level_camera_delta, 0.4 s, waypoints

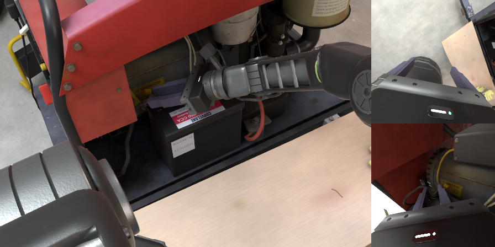R -119 695 664, -88 42 24, 27 0 96, 28. L -75 430 80, 0 100 0, 31 0 95, 110. Camera 903, -6 77 64, 100 7 0

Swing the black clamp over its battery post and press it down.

R500495499500500500507 L500500500500500500500
